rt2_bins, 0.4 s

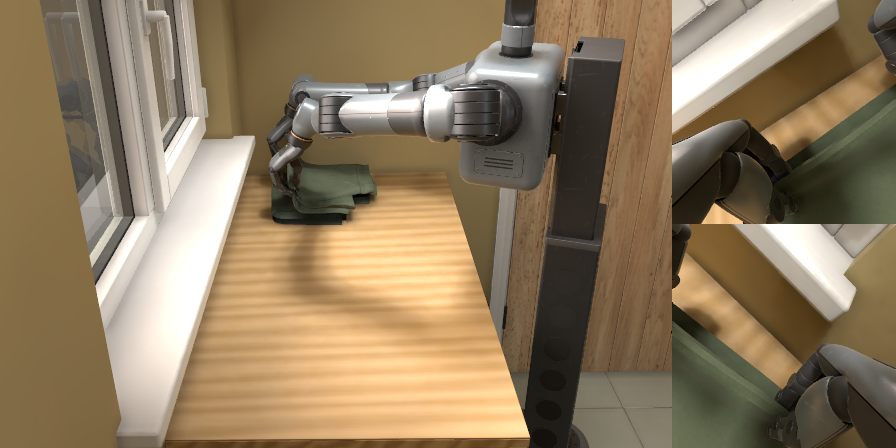R 714 -278 89, -19 -14 -97, 88 41 -23, 3, tips 16 31 124, 24 50 125, 6 51 125, -13 50 121. L 630 -114 87, -17 -15 -97, -89 -41 22, 3, tips 15 -33 124, 24 -53 124, 6 -52 126, -13 -49 121. Base. Camera -152 1516 880, 33 -83 -45, -93 -36 -2

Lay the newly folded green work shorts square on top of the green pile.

0 141 134 119 130 123 128 255 128 128 128 128 128 128 128 128 128 128 128 128 141 134 119 130 124 128 255 128 128 128 128 128 128 128 128 128 128 128 128 128 128 128
